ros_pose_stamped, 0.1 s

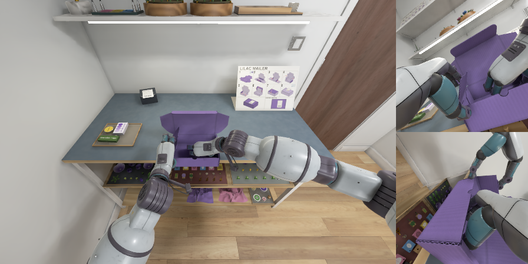R 660 -15 844, 59 8 -80, -5 100 6, 56, tips 21 20 153, 30 96 154, 6 96 155. L 597 118 921, 68 -2 -73, -73 -12 -67, 73, tips 20 -12 154, 29 -106 155, 6 -107 154. Base. Head 0 45. Camera 191 1 1448, 71 0 -70, 0 -100 0
right_pose: {position: {x: 0.6596, y: -0.0153, z: 0.8440}, orientation: {x: -0.013, y: 0.950, z: 0.036, w: 0.311}}
right_gripper: {position: 0.0557}
right_thumb: {thumb_x: 0.0206, thumb_y: 0.0201, thumb_z: 0.1532}
right_index: {index_x: 0.0297, index_y: 0.0963, index_z: 0.1539}
right_middle: {middle_x: 0.0057, middle_y: 0.0962, middle_z: 0.1547}
left_pose: {position: {x: 0.5971, y: 0.1176, z: 0.9207}, orientation: {x: -0.693, y: 0.622, z: -0.280, w: 0.234}}
left_gripper: {position: 0.0734}
left_thumb: {thumb_x: 0.0202, thumb_y: -0.0124, thumb_z: 0.1535}
left_index: {index_x: 0.0292, index_y: -0.1058, index_z: 0.1547}
left_middle: {middle_x: 0.0058, middle_y: -0.1066, middle_z: 0.1538}
base: {forward: 0.0000, left: 0.0000, turn_left: 0.000}
head: {pan: 0.002, tilt: 0.784}

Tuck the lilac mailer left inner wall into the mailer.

right_pose: {position: {x: 0.6613, y: -0.0191, z: 0.8218}, orientation: {x: -0.018, y: 0.953, z: 0.028, w: 0.302}}
right_gripper: {position: 0.0516}
right_thumb: {thumb_x: 0.0287, thumb_y: 0.0215, thumb_z: 0.1532}
right_index: {index_x: 0.0334, index_y: 0.0907, index_z: 0.1540}
right_middle: {middle_x: 0.0057, middle_y: 0.0964, middle_z: 0.1547}
left_pose: {position: {x: 0.6029, y: 0.1081, z: 0.9148}, orientation: {x: -0.648, y: 0.686, z: -0.265, w: 0.198}}
left_gripper: {position: 0.0542}
left_thumb: {thumb_x: 0.0222, thumb_y: -0.0224, thumb_z: 0.1525}
left_index: {index_x: 0.0292, index_y: -0.0988, index_z: 0.1547}
left_middle: {middle_x: 0.0058, middle_y: -0.1026, middle_z: 0.1538}
base: {forward: 0.0001, left: -0.0001, turn_left: 0.000}
head: {pan: 0.000, tilt: 0.784}
